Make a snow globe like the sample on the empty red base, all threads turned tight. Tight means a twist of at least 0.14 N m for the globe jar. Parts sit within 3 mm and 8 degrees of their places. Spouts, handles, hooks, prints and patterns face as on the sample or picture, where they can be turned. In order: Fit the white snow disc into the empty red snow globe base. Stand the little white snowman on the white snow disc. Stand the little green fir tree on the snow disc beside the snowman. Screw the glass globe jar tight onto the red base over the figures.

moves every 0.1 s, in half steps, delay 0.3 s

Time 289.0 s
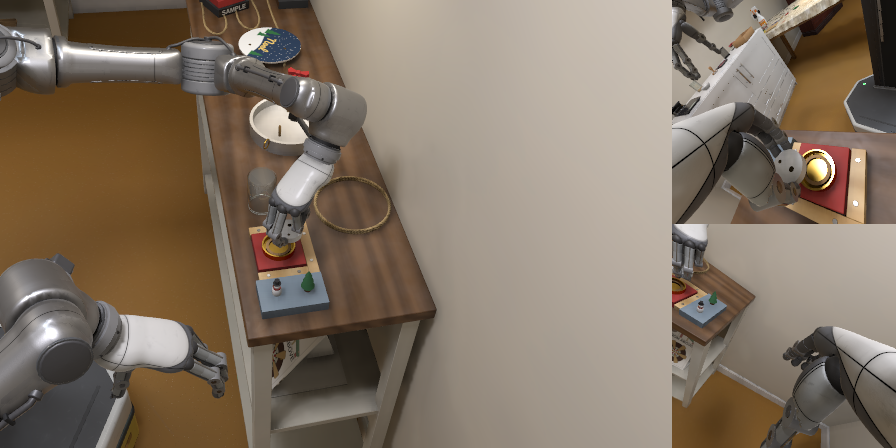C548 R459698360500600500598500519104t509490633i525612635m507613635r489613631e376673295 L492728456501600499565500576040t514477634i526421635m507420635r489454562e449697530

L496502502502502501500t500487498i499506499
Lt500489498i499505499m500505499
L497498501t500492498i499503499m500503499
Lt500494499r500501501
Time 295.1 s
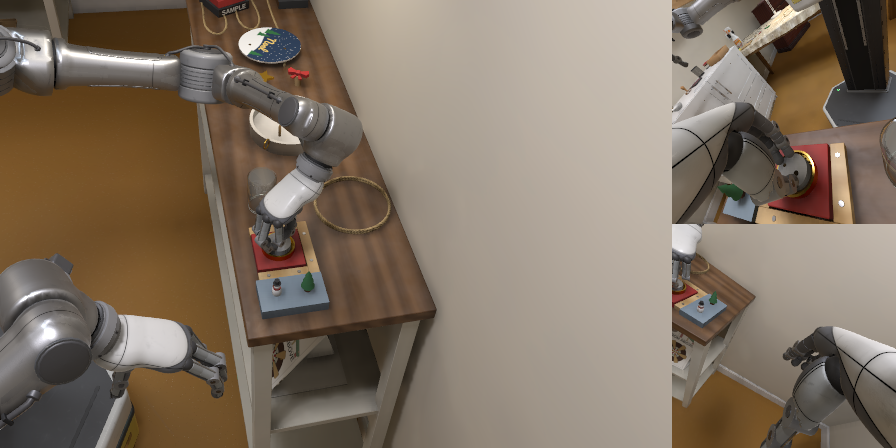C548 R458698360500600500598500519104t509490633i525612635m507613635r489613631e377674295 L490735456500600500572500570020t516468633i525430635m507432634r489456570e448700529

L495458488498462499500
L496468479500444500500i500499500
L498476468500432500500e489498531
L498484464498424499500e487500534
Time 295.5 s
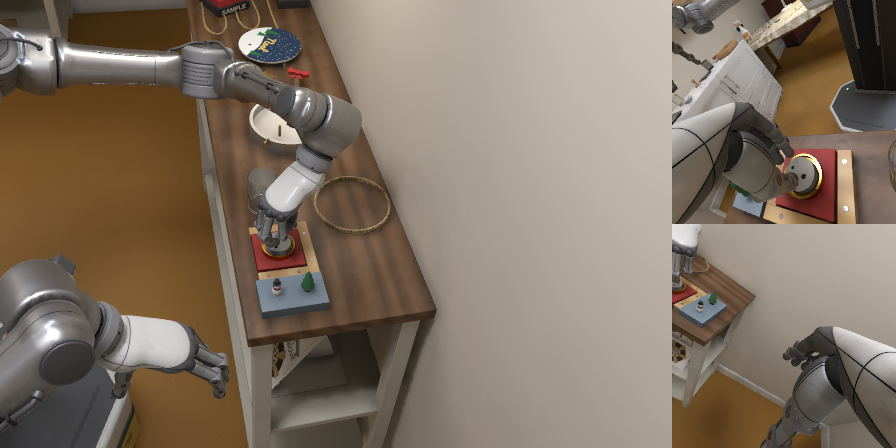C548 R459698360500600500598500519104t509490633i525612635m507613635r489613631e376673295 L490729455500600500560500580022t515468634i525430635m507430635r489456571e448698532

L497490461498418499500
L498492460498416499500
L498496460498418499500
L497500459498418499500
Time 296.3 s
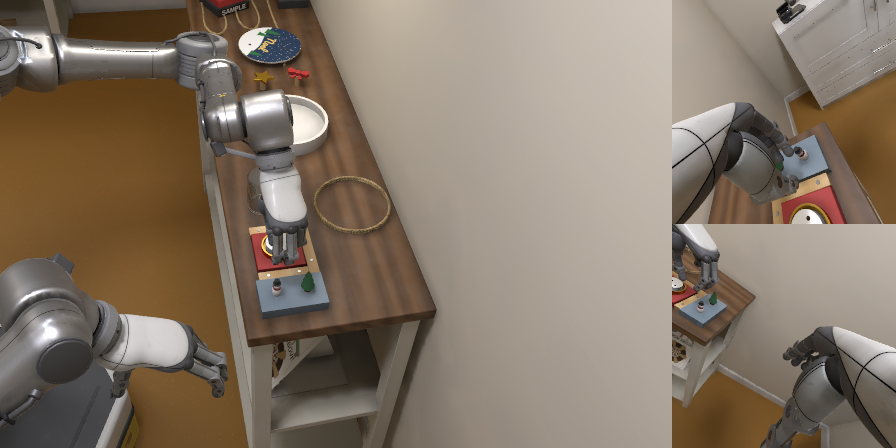C548 R459698360500600500598500519104t509490633i525612635m507613635r489613631e377674295 L490725438499600501449499586024t515469634i525429635m507429635r489456571e445700537

L498508476499470497500
L498504487500484500500
hold
hold
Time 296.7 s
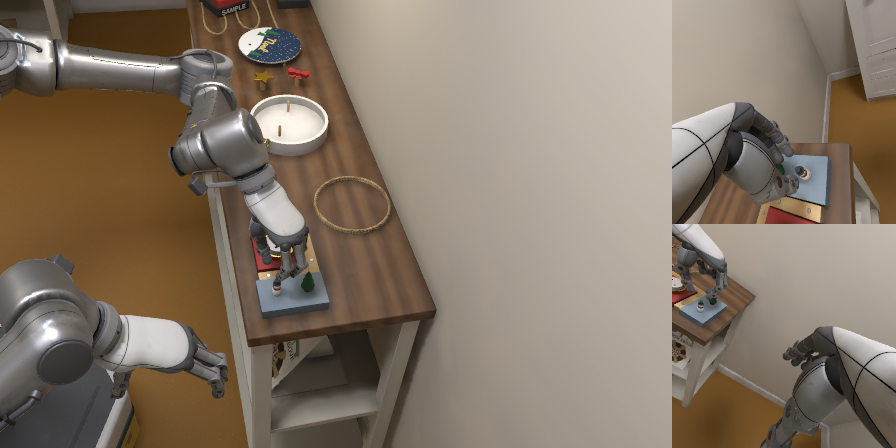C548 R459699360500600500598500519104t509490633i525612635m507613635r489613631e377674295 L490726430500600500420500560024t515469634i525429635m507429635r489456571e448704528

hold
hold
hold
L500500504
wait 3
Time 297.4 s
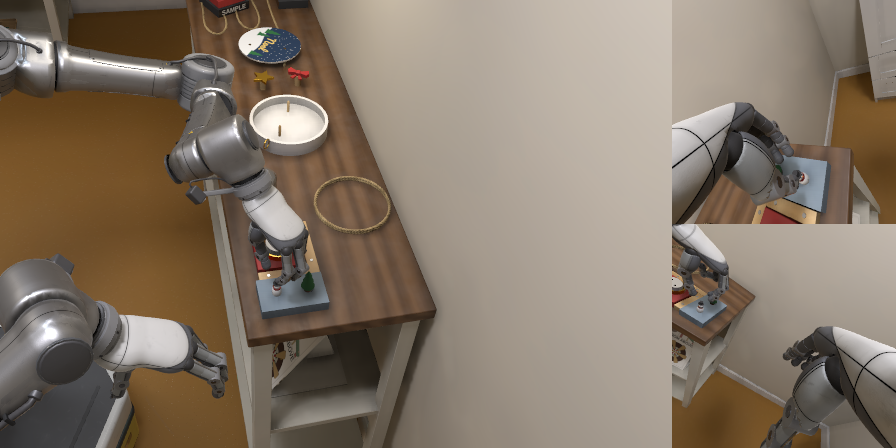C548 R459698360500600500598500519104t509490633i525612635m507613635r489613631e376674295 L490726429500600500420500560024t515469634i525429635m507429635r489456571e448704527

L501518503
L502538504
L501548505
L500546504
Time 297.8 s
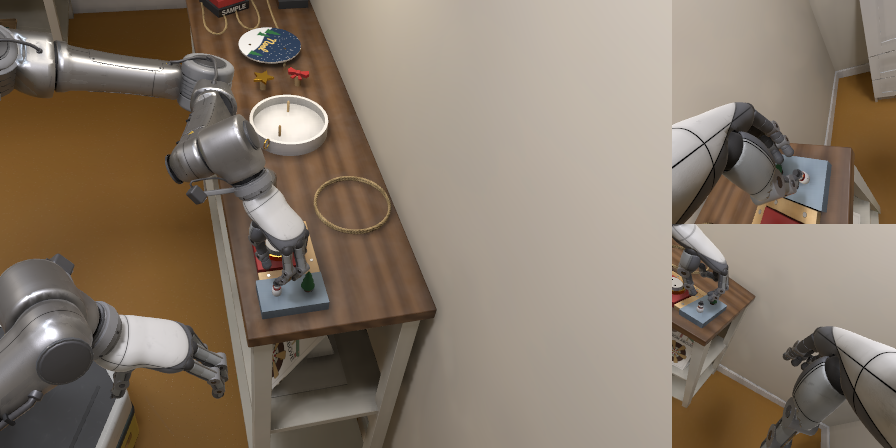C548 R458698360500600500598500519104t509490633i525612635m507613635r489613631e377674295 L490728430500600500420500560024t515469634i525429635m507429635r489456571e448705527

L499536502
L497524501
L496512502
hold
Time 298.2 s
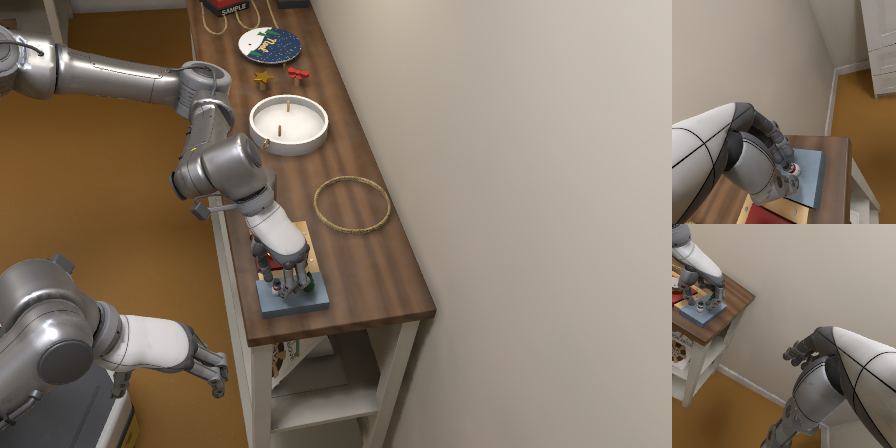C548 R459698360500600500598500519104t509490633i525612635m507613635r489613631e377674295 L491737430499600500420500560024t515469634i525429635m507429635r489456571e446711528

L499498502
hold
hold
hold
Lt500497500i500503500m500503500
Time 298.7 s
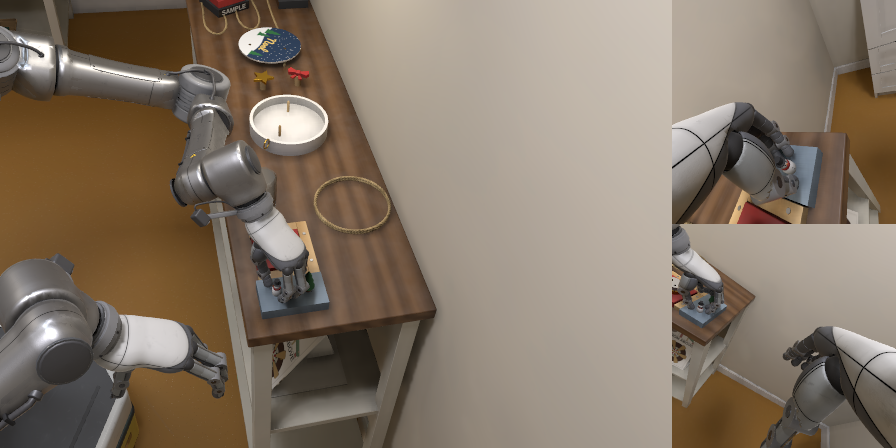C548 R459698360500600500598500519104t509490633i525612635m507613635r489613631e377674295 L490739430500600500420500560024t515469634i525429635m507429635r489456571e445712528

Lt501496500i500504500m500505500
L498496503t501496500i500504500
Lt501496500i500505500m500505500
L499498502i500504500m500505500
Lt500497500i500505500m500505500
Lt500501500i500505500m500505500
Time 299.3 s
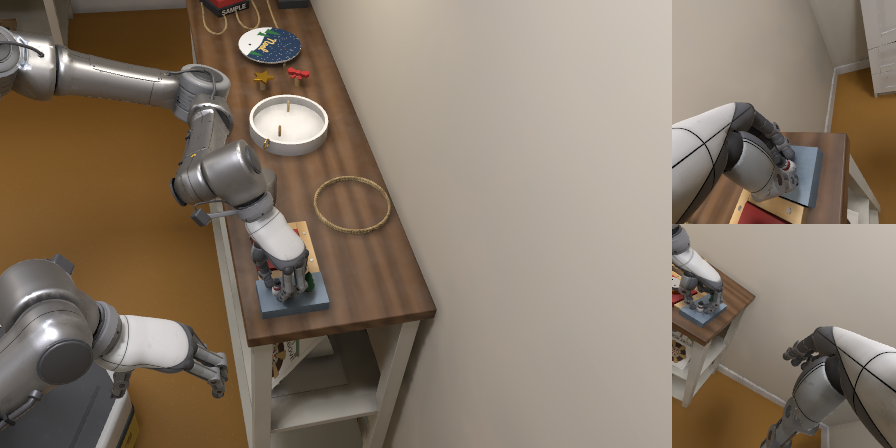C548 R459698360500600500598500519104t509490633i525612635m507613635r489613631e377674295 L490739430500600500420500560015t516465634i525434635m507434635r489456571e445712528

Lt500498499i500501499m500501499
Lt501493498i499502499m500502499r500500498
Lt501487496i499503498m500502497r500500497
Lt501488497m500504498r500500497
Lt501490497i499505498r500500497
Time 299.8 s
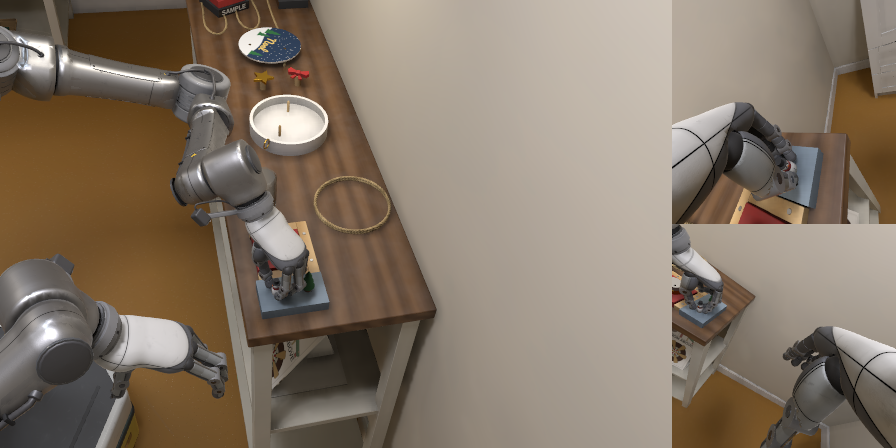C548 R459698360500600500598500519104t509490633i525612635m507613635r489613631e377674295 L490739430500600500420500560011t516465634i526438635m507438635r489456571e445712528

Lt500491497i499506498m500505498r500500497
Lt500491498r500500497
Lt500491498r500500497
Lt500491497r500499497
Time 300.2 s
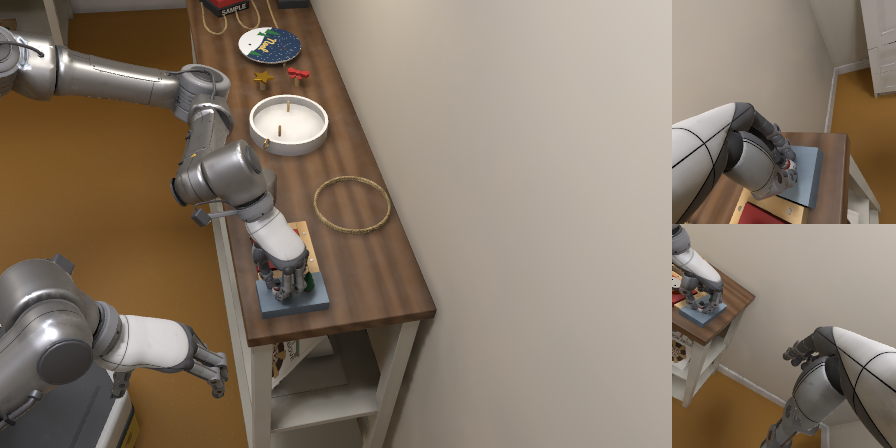C548 R459698360500600500598500519104t509490633i525612635m507613635r489613631e377674295 L490739430500600500420500560009t517462633i525436635m507438635r489456567e445712528

Lt500491497r500499497
Lt500491497r500499497
L499490502t500491497r500499498
L498476503t500491497r500499498
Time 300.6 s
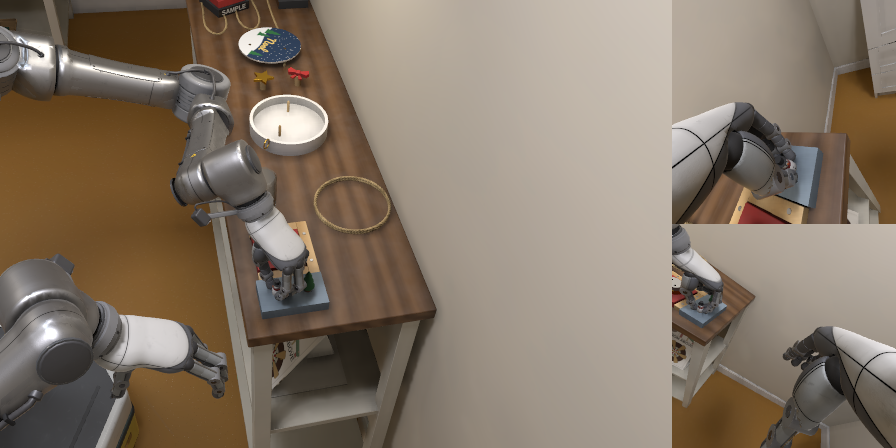C548 R459698360500600500598500519104t509490633i525612635m507613635r489613631e377674295 L490739430500600500420500560009t516462634i526437635m507438635r489456563e445712528

L498460511t500491497r500499499
L497448524t500491497
L493450547t500491497
L491466574500502500500t500491497
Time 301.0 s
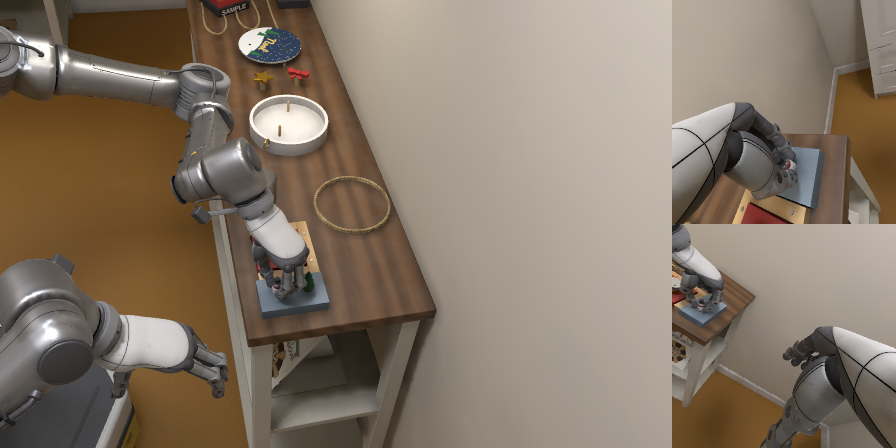C548 R459698360500600500598500519104t509490633i525612635m507613635r489613631e377674295 L490736430500600500420500560009t516463634i526437635m507438635r489454561e446709529

L492484584t500491497
L494494576t500491497
L494504557t500491497
L496510535t500491497e483496532
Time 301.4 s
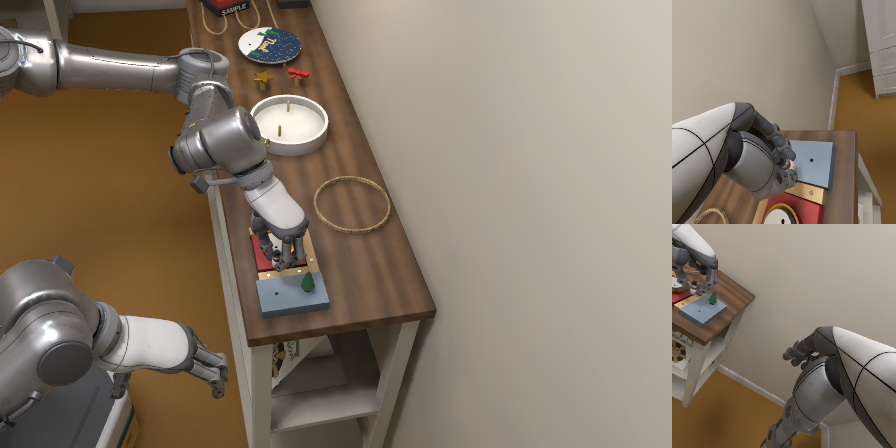C548 R458698360500600501598500519104t509490633i525612635m507613635r489613631e377674295 L489727442500600500420500560009t516463633i526437635m507438635r489454560e443705541

L497512517t500491497e491500515
Lt500491497
Lt500491497
Lt500491498
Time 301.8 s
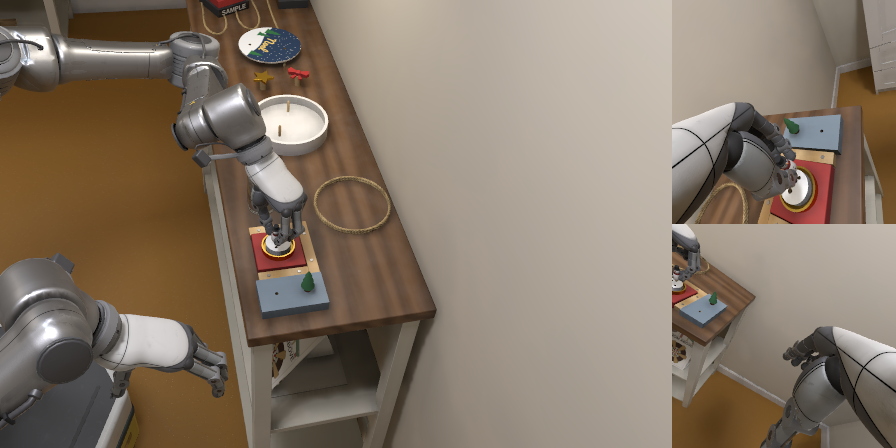C548 R459698360500600500598500518104t509490633i525612635m507613635r489613631e376674295 L489728453500600500420500560009t516463633i526437635m507438635r489454560e438704548

Lt500491498
L499502502t500491498
L499510502500496500500t500490497
L499516502500494500500t500490497
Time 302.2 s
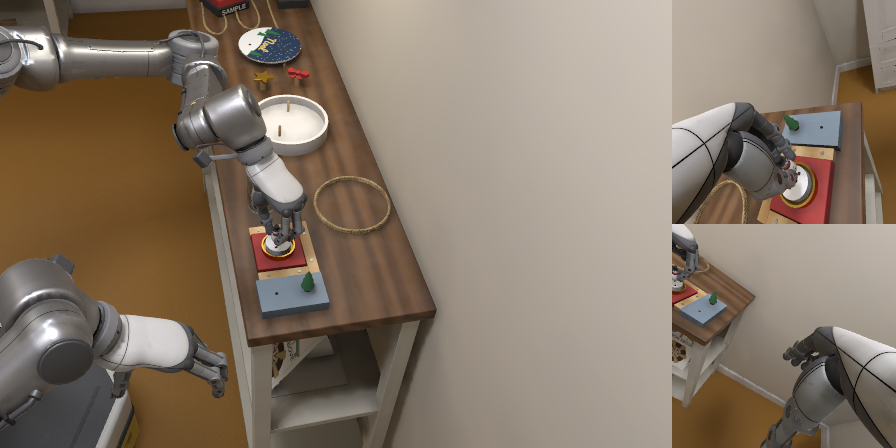C548 R459698360500600500598500519104t509490633i525612635m507613635r489613631e377673295 L489729453500600500420500560009t516463633i526437635m507438635r489454560e438705548

L499516502t500490497
L499510502t500491497
Lt500491497
Lt500491497
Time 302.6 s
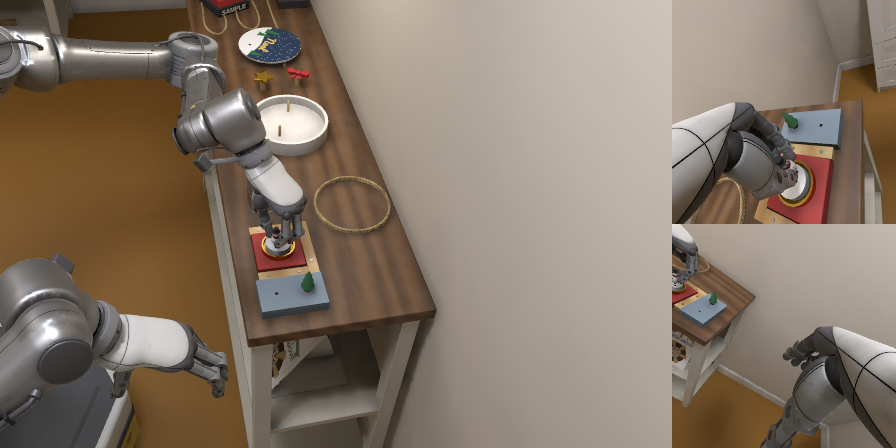C548 R459698360500600500598500519104t509490633i525612635m507613635r489613631e377673295 L489732453500600500419500558009t516463634i526437635m507438635r489454560e438707548

Lt500491497
Lt500491497
L498500503t501484495i499508497m499507497
L497500505t502477492i498512496m499510496
L497504505t502477491m499511495
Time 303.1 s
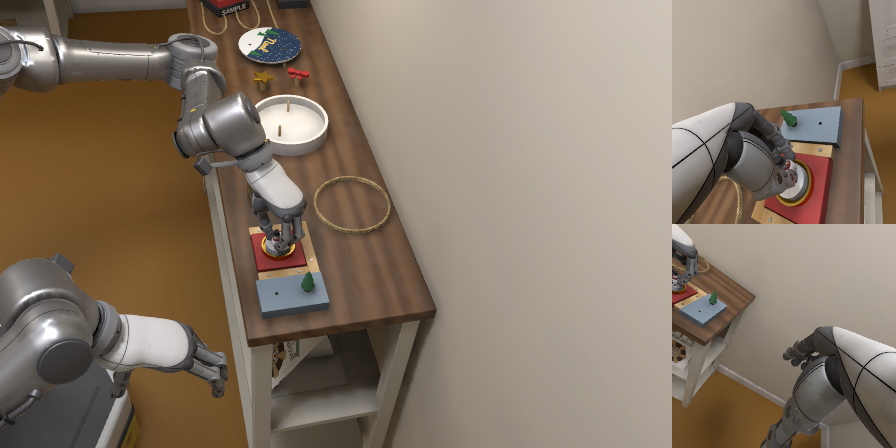C548 R459698360500600500598500519104t509490633i525612635m507613635r489613631e377673295 L489733453500600500419500558009t516463633i526437635m507438635r489454560e438707548

L498510503t501486495i498509497m500508497
L499514502t501484494i498510496m500509496
L499516502t501482493i497511495m500510495
L498518503t501479492i497512496m500511495
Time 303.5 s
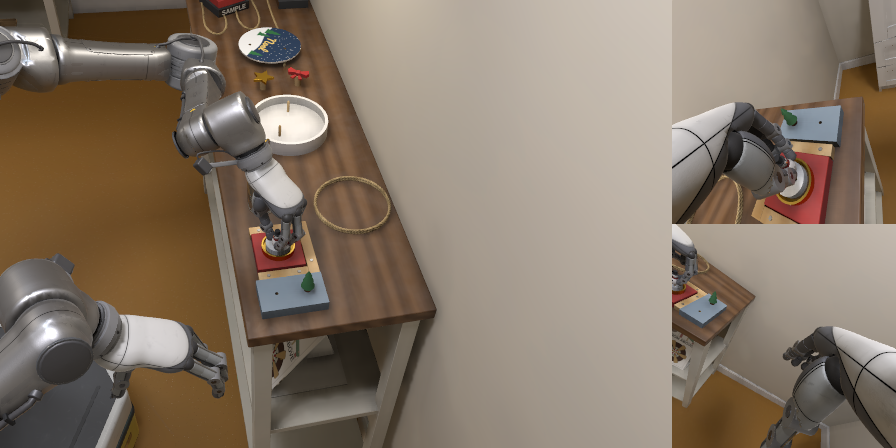C548 R458698360500600500598500519104t509490633i525612635m507613635r489613631e377673295 L489733453500600500419500558007t517460633i526437635m506438635r489454560e437707549

L498520503t501479492
L499518502t501479492
Lt501479492
L498518503t502478491
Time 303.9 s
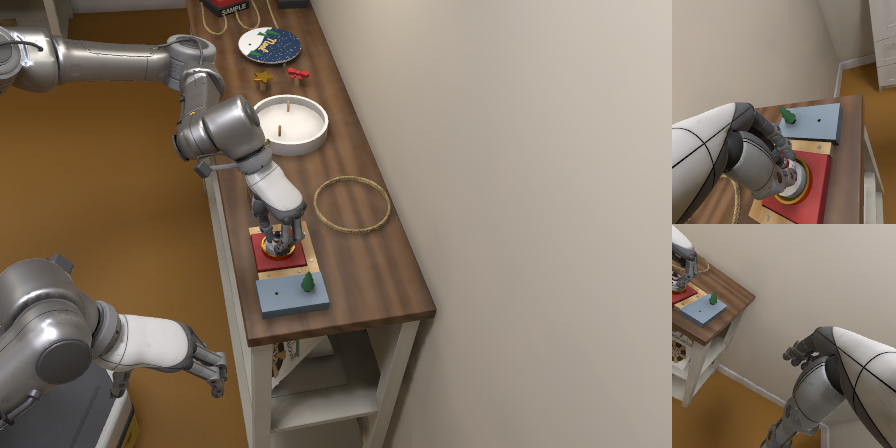C548 R458698360500600500598500519104t509490633i525612635m507613635r489613631e377674295 L489735453500600500419500558007t517461633i526437635m507438635r489454560e437709549

Lt502478491
Lt502478491
Lt502478491
L498508503502504501500t502478492
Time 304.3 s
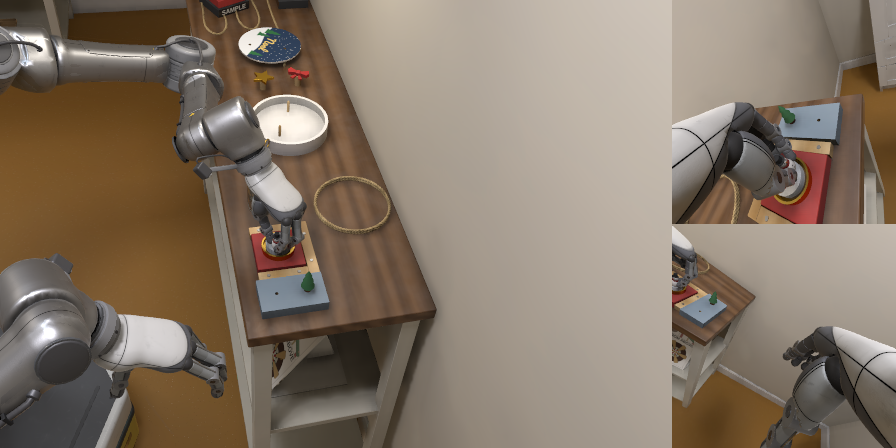C548 R458698360500600500598500519104t509490633i525612635m507613635r489613631e377674295 L489735453501600500419501558007t517461633i526438635m507439634r489454560e437709549

L498502503502510501500t502478492
L499500502500512500500t502479492m499511495
L499502502500512500500t502478492
Lt502478491
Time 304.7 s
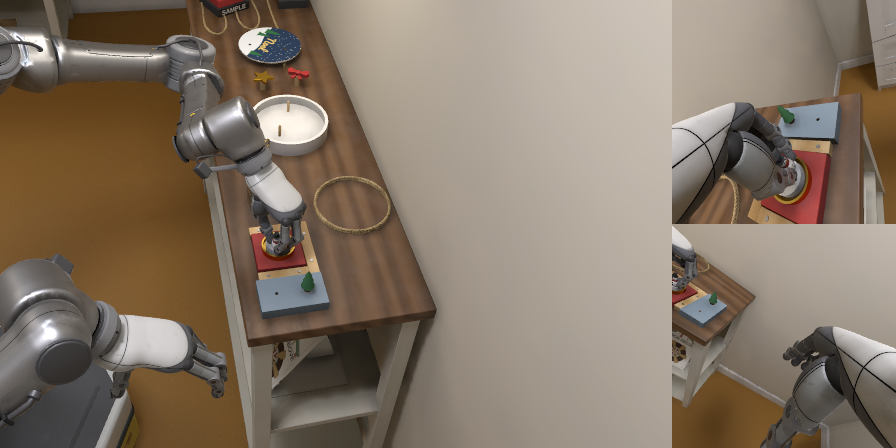C548 R459699360500600500598500519104t509490633i525612635m507613635r489613631e377674295 L489735453500600500422500562007t517461633i526437635m507438635r489454560e437708549

Lt502478491
L499502502499502502500t502478492
Lt502479492
L499502502500500500500t502479492
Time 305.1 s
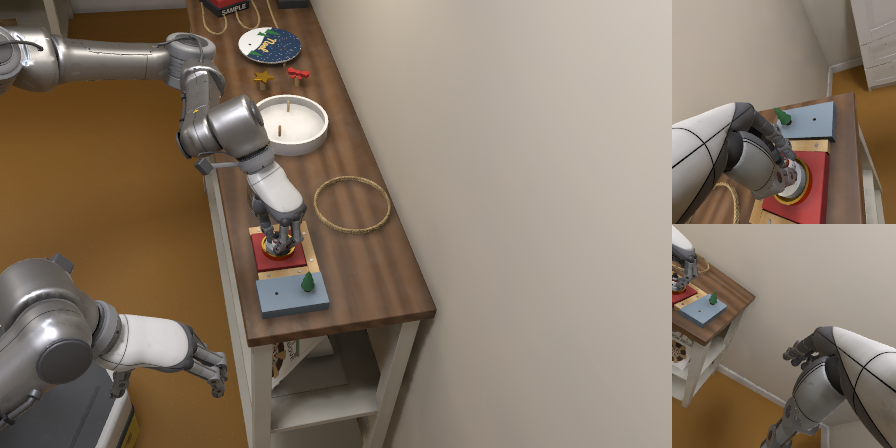C548 R458698360500600500598500519104t509490633i525612635m507613635r489613631e377674295 L489735453501600500424500565007t517461633i526437635m506439635r489454560e437708550

Lt502478491
Lt501482493i498510496m500508496
L499500502t500493498i499504499m500503499
Lt500501500i500499500m500499500
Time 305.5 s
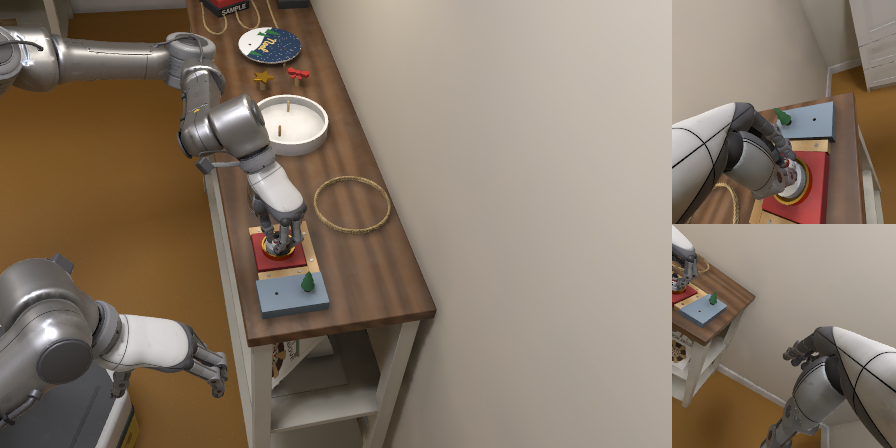C548 R458698360500600500598500519104t509490633i525612635m507613635r489613631e377674295 L489735453500600500424500566007t517461633i526437635m506439635r489454560e437708550

L499498502
Lt500501500i500499500m500499500
L497498501i500499500m500499500
L497496501t500502500i500498500m500497500
L497476501t499506500i499493499m500492500r500501503
L498454499t498511500i499490499m500487500r500501506
L503446495500494500500t499508500i500492499m500491500r500501506
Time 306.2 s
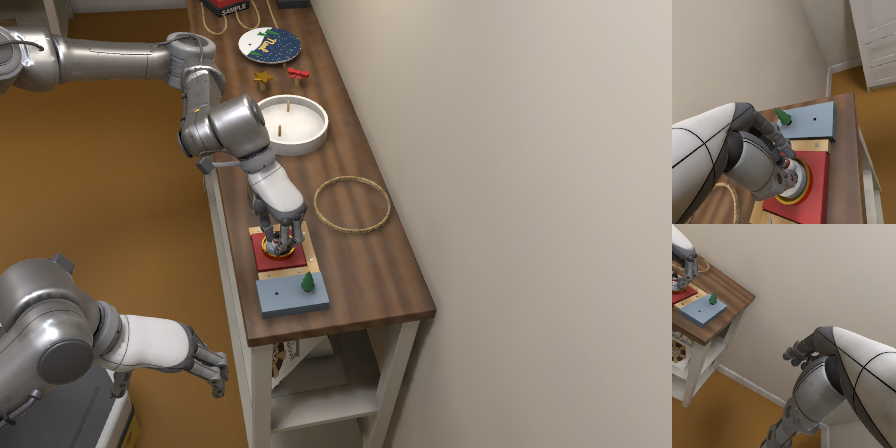C548 R459698360500600500598500519104t509490633i525612635m507613635r489613631e377673295 L489735454500600500424500566012t516463634i526434636m506437635r489454560e437707550

L510446487500486500500i500496500r500501506
L519462472500472500500r500501505
L528482461500458500500r500501504
L533494452500444500500
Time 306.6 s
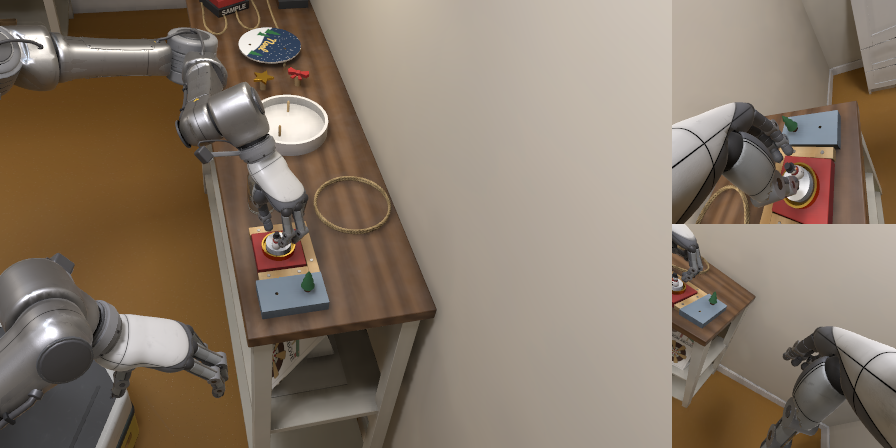C548 R458698360500600500598500519104t509490633i525612635m507613635r489613631e377673295 L490726453500600500422500563031t515473634i526425635m506425635r489455566e440702547

L536496447501436498500
L536500447501438498500r500500501
L533504452501446498500
L525514466501460498500e516498430
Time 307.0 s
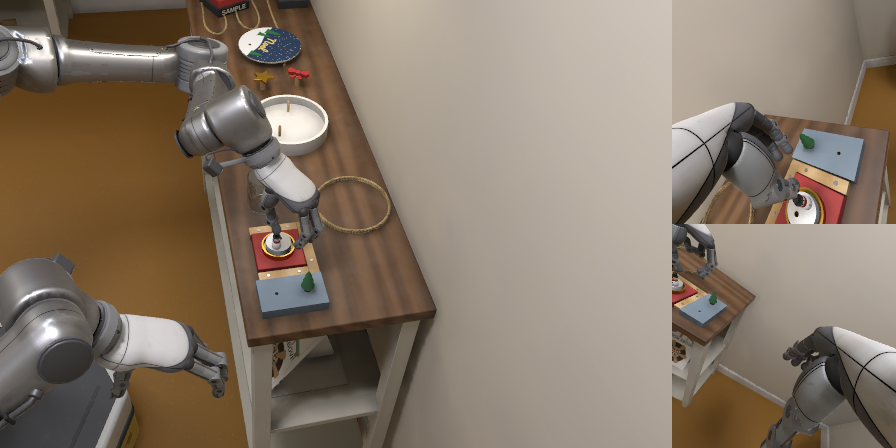C548 R459698360500600500598500518104t509490633i525612635m507613635r489613631e377673295 L496722444499600500405499533032t515473634i525425635m506425635r489456571e448701530

L516522477501476498500
L508516491499488497500
hold
hold
